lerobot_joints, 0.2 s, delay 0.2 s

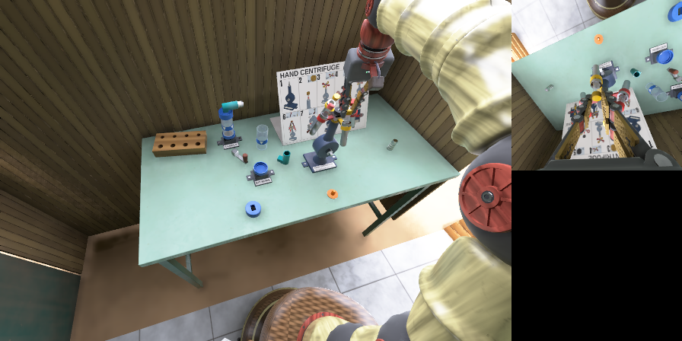R joints -7 4 14 80 -5 72 -3, 625 52 305, 20 -7 -98, -20 98 -11, 19. Torso joints 55. Base. Camera 48 208 716, 57 13 -81, 22 -98 0
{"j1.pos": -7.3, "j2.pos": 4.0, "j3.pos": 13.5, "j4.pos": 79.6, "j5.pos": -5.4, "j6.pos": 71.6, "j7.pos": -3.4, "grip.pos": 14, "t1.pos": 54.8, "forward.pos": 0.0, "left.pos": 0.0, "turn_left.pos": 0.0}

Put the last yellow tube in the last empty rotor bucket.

{"j1.pos": -7.3, "j2.pos": 4.0, "j3.pos": 13.5, "j4.pos": 79.6, "j5.pos": -5.4, "j6.pos": 71.7, "j7.pos": -3.4, "grip.pos": 23, "t1.pos": 54.8, "forward.pos": 0.0, "left.pos": 0.0, "turn_left.pos": 0.0}
